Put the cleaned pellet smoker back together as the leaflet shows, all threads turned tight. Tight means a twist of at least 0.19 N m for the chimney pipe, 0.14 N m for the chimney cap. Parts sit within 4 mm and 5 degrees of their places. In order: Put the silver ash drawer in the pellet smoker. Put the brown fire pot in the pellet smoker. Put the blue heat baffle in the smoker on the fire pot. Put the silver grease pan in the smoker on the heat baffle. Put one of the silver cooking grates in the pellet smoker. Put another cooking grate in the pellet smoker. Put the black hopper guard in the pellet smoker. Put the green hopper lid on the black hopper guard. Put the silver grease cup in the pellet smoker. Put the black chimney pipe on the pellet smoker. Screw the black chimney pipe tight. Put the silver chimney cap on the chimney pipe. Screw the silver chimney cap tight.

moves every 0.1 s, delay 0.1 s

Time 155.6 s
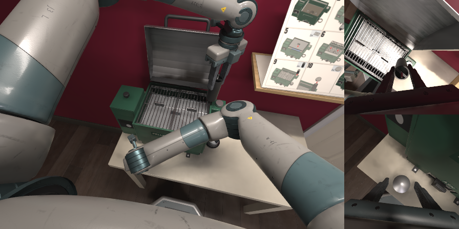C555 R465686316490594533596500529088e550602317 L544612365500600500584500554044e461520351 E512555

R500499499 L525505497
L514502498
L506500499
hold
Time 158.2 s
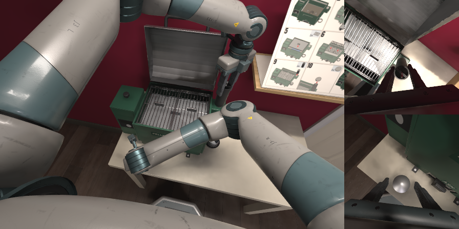C555 R465686316490594533596500529088e550602317 L552620364500600500585500553044e471528351 E512555

L500506499
hold
L500502500500501500500
L500501500500507500500e501502500
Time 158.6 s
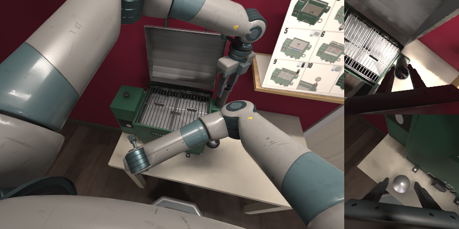C555 R465686316490594533596500529088e550602318 L552622364500600500585500553044e472529351 E512555

L500500500500516500500
L500500500500535500500
L500500500500553500500
L500500500500567500500
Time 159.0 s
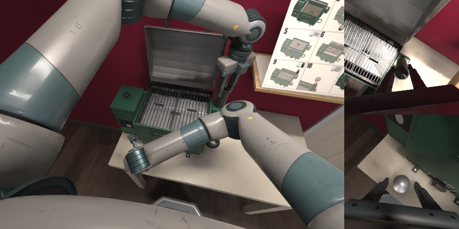C555 R465686316490594533596500529088e550602318 L552622364500600500592500540044e472529351 E512555

L500500500500573500500e498514503
L500500500500576500500
L500500500500576500500
L500500500500576500500
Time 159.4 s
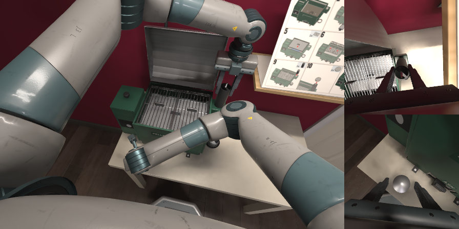C555 R465686316490594533596500529088e550602318 L552622364500600500594500467044e471533352 E512555

L500500500500573500500e500509501
L500500500500554500500
hold
hold
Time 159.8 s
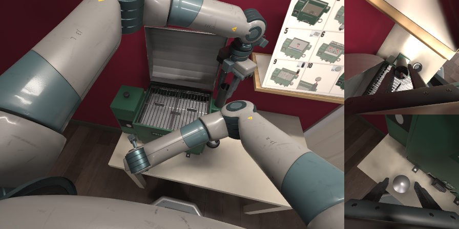C555 R465686316490594533596500529088e550602318 L552622364500600500545500411044e470535353 E512555

hold
hold
hold
L500500500500501500512
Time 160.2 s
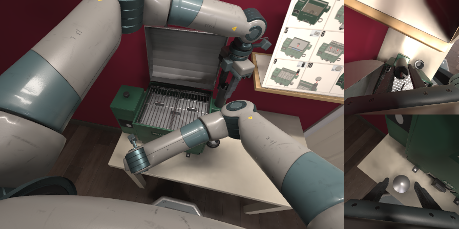C555 R465685316490594533596500529088e550602318 L552622364500600500535500406044e470535353 E512555

hold
hold
hold
L500498498500488500500
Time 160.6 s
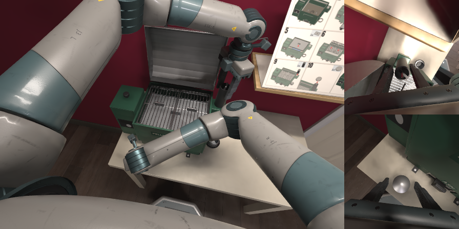C555 R465685316490594533596500529088e550602317 L552622365500600500534500406056e470535352 E512555

L500499498500466500500
L500499499500445500500
L500499499500433500500
L500499499500428500500
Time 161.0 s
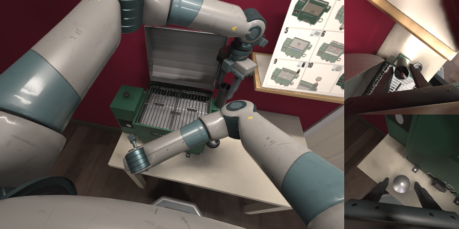C555 R465685316490594533596500530088e550602317 L552622364500600500558500419056e470535352 E512555

L500499498500426500500e505492498
L500499498500425500500
L500499499500425500500
L500499499500426500500e505488496
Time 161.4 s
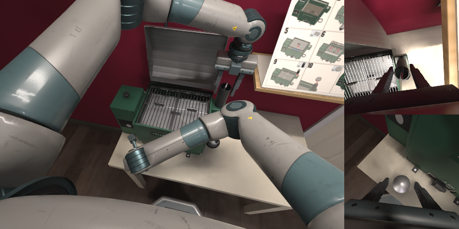C555 R465686316490594533596500529088e550602317 L552622364500600500599500485056e471532352 E512555

L500499499500426500500
L500499499500426500500
L500499499500425500500
L500499499500437500500
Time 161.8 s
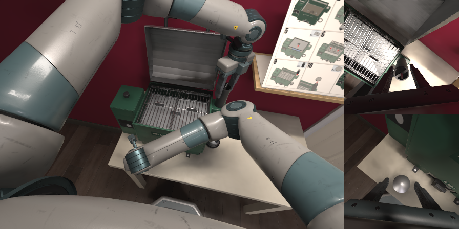C555 R465686316490594533596500530088e550602317 L552622364500600500579500561056e472528350 E512555

L500499499500459500500
hold
hold
L500499499500498500460
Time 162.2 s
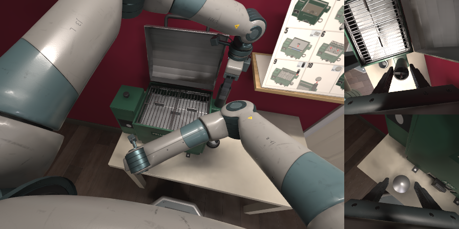C555 R465685316490594533596500529088e550602317 L552622365500600500537500593056e473525350 E512555

L500499499500500500460
L500499499500500500460
L500499500501500500490
L500499500501513500490
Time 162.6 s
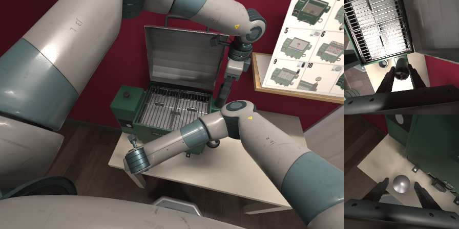C555 R465685316490594533596500529088e550602318 L552622364500600500534500594044e473525350 E512555

L500499500501535500490
L500499500500556500500e497510503
L500499500500569500500
L500499500500574499500
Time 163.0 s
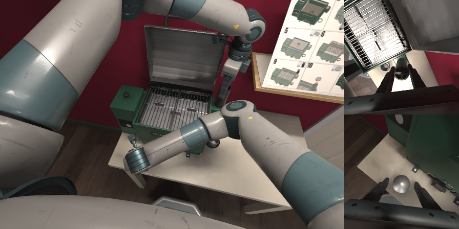C555 R465686316490594533596500529088e550602318 L552622364500600500558500581044e472527350 E512555

L500499500500576499500
L500499499500576499500
L500499499500576500500
L500499499500576500500e498512502
